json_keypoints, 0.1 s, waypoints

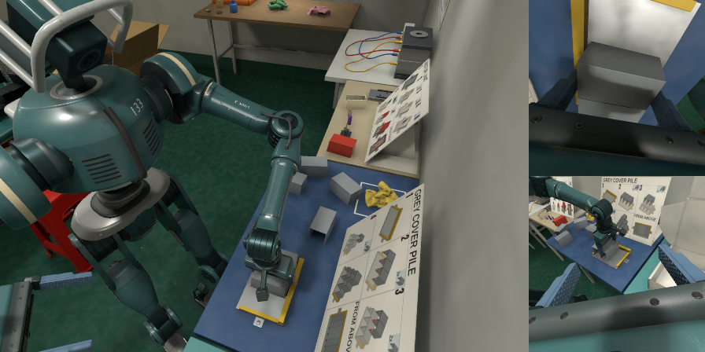R 327 -252 335, 49 80 -35, 86 -52 1, 110. L 446 93 57, -6 21 -98, -96 -26 0, 94. Base. Camera 700 -232 826, -45 56 -70, 80 60 -4
{"right": {"points": [268.9, -348.0, 376.6, 271.8, -218.3, 334.2, 383.2, -285.4, 336.0]}, "left": {"points": [453.4, 67.9, 174.3, 391.2, 78.0, 57.2, 501.7, 108.0, 57.1]}, "base": [0.0, 0.0, 0.000]}

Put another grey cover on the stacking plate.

{"right": {"points": [269.0, -348.2, 376.4, 272.0, -218.5, 334.0, 383.3, -285.6, 335.8]}, "left": {"points": [453.6, 68.0, 173.7, 383.8, 76.0, 56.7, 509.2, 110.3, 56.4]}, "base": [0.2, -0.3, -0.001]}
